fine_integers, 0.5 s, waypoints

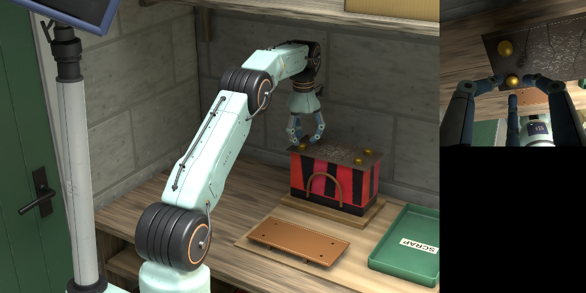R 655 68 223, 1 1 -100, -67 -75 -1, 39, tips 0 -28 147, 24 14 147, -24 14 147. Base. Camera -788 -693 990, 73 53 -44, 57 -82 -5
65534,6782,22325,-29263,11173,-84,3892,0,-2755,14675,2364,1392,14673,-2366,1383,14673,0,0,0

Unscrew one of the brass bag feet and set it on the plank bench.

65506,6820,21272,-25112,18808,87,3948,0,-2781,14656,2391,1416,14684,-2392,1409,14683,3,0,0
